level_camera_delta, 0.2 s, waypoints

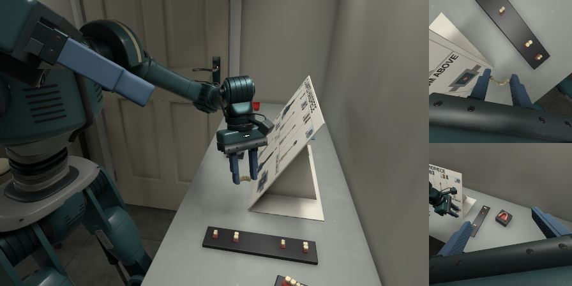R -85 84 296, 82 56 13, 29 -21 -93, 110. L 71 390 585, 9 97 -22, -92 0 -39, 37. Base. Camera 504, 0 45 89, 100 1 0

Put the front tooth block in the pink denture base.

R500500500 L499501547502482500464 B500500500
